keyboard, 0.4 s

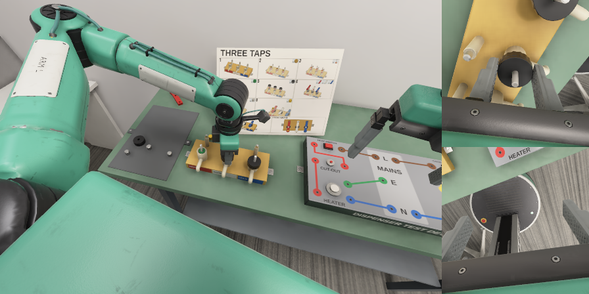R 285 257 166, 0 100 0, 90 0 -43, 110. L 21 469 335, 0 100 0, 1 0 -100, 41. Base. Head 25 52. Camera 545, 0 79 61, 100 0 0

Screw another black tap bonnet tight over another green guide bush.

L> e50 x5
